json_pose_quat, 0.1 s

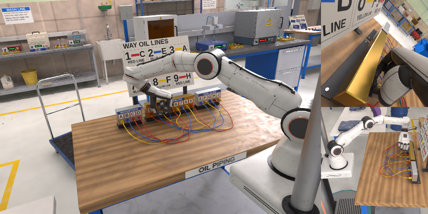R 699 173 47, -8 -5 -100, -9 -99 5, 0, tips 23 57 155, 26 76 158, 9 64 89, -14 61 80, -31 59 72. Base. Camera -292 678 590, 82 -41 -41, -47 -88 -6
{"arm": {"position": [0.699, 0.173, 0.047], "rotation": [0.025, 0.998, -0.045, -0.040], "gripper": 0.000, "thumb": [0.023, 0.057, 0.155], "index": [0.026, 0.076, 0.158], "middle": [0.009, 0.064, 0.089], "ring": [-0.014, 0.061, 0.080], "little": [-0.031, 0.059, 0.072]}, "base": [0.000, 0.000, 0.000]}

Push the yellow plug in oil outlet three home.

{"arm": {"rotation": [0.025, 0.998, -0.044, -0.042], "thumb": [0.023, 0.055, 0.155], "index": [0.026, 0.078, 0.158], "ring": [-0.014, 0.062, 0.079]}}
